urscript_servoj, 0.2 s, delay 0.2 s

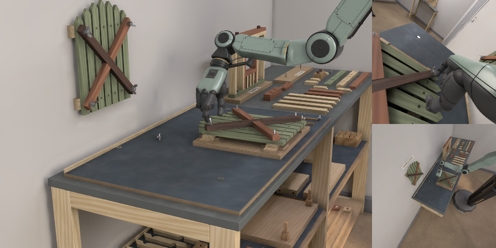R joints 4 26 69 37 -93 -85, 628 84 89, 0 1 -100, 11 99 1, 42, tips 19 16 140, 19 101 142, 8 52 89, -13 48 80. Torso joints 801. Base. Camera -32 1626 580, 43 -86 -29, -90 -44 -2
servoj([0.0770, 0.4545, 1.2013, 0.6534, -1.6198, -1.4908])
rq_move(162)
set_thumb([0.019, 0.016, 0.140])
set_index([0.019, 0.101, 0.142])
set_middle([0.008, 0.052, 0.089])
set_ring([-0.013, 0.048, 0.080])
set_torso([0.801])
set_base([0.000, 0.000, 0.0000])

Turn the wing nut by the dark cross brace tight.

servoj([0.0600, 0.4324, 1.2381, 0.6482, -1.7049, -1.5762])
rq_move(169)
set_thumb([0.019, 0.015, 0.140])
set_index([0.020, 0.095, 0.142])
set_middle([0.007, 0.052, 0.089])
set_base([0.000, 0.000, -0.0010])
